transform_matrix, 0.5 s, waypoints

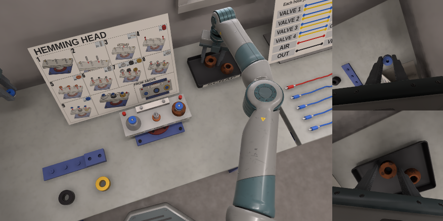R 792 -443 25, 0 1 -100, -44 -90 -1, 61. L 736 342 182, 0 0 -100, 99 -16 0, 28. Base. Camera 233 -95 959, 37 -9 -93, -24 -97 0
right matrix: 0.900 -0.437 -0.001 0.792 -0.437 -0.900 0.006 -0.443 -0.004 -0.005 -1.000 0.025; gripper: 0.061
left matrix: 0.164 0.986 0.002 0.736 0.986 -0.164 -0.003 0.342 -0.003 0.002 -1.000 0.182; gripper: 0.028
base: 0.000 0.000 0.000

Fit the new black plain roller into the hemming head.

right matrix: 0.900 -0.437 0.003 0.784 -0.437 -0.900 -0.002 -0.431 0.003 0.000 -1.000 0.065
left matrix: 0.167 0.986 -0.001 0.735 0.986 -0.167 -0.004 0.342 -0.004 -0.001 -1.000 0.183; gripper: 0.021
